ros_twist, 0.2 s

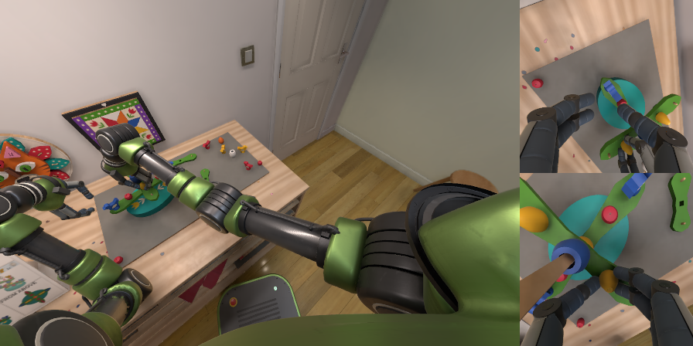R 564 322 165, 0 -5 -100, -13 -99 5, 15, tips 0 -15 146, 12 17 147, -12 16 146. L 500 456 211, 26 -3 -97, 96 -9 26, 28, tips 0 23 146, 12 -23 147, -12 -23 147. Base. Camera 106 -16 718, 58 -16 -80, -26 -97 0

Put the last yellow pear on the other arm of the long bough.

right_twist: {linear: {x: -0.001, y: -0.001, z: 0.004}, angular: {x: 0.00, y: 0.00, z: 0.00}}
right_gripper: {position: 0.015}
right_thumb: {thumb_x: 0.000, thumb_y: -0.031, thumb_z: 0.009}
right_index: {index_x: 0.000, index_y: 0.024, index_z: 0.007}
right_middle: {middle_x: 0.000, middle_y: 0.017, middle_z: 0.006}
left_twist: {linear: {x: 0.000, y: 0.000, z: 0.000}, angular: {x: 0.00, y: 0.00, z: 0.00}}
left_gripper: {position: 0.029}
left_thumb: {thumb_x: 0.000, thumb_y: 0.000, thumb_z: 0.000}
left_index: {index_x: 0.000, index_y: 0.000, index_z: 0.000}
left_middle: {middle_x: 0.000, middle_y: 0.000, middle_z: 0.000}
cmd_vel: {linear: {x: 0.000, y: 0.000}, angular: {z: 0.00}}
